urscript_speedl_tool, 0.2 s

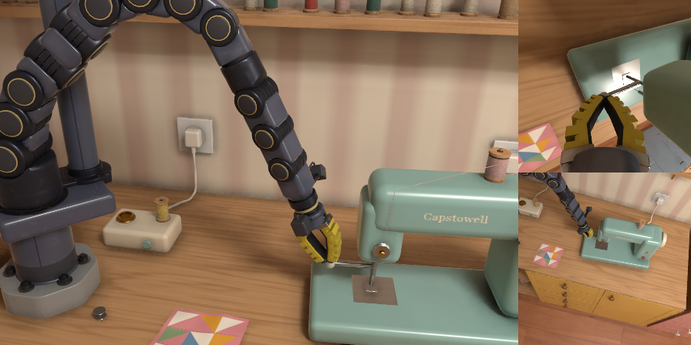R 110 485 682, 38 92 -3, 83 -36 -42, 0. Camera 589, 0 44 90, 100 0 0

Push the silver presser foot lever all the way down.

speedl(in_tool([0.000, 0.000, 0.000, 0.00, 0.00, 0.00]), a=5)
rq_move(253)
